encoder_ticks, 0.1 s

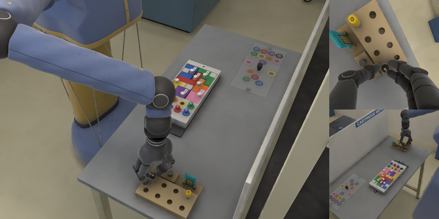R joints 116 48 -132 98 -70 12 -112, 774 -445 912, -3 -6 -100, -38 -92 7, 19, tips 0 -22 176, 15 20 178, -15 20 178. Torso joints 673. Base. Camera 1201 -902 1916, -43 52 -74, 76 65 1
3368,2591,547,3159,1255,2189,777,19,0,-22,176,15,20,178,-15,20,178,673,0,0,2048

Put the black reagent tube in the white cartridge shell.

3368,2591,547,3158,1255,2189,777,10,0,-18,176,15,16,178,-15,15,178,673,0,0,2048
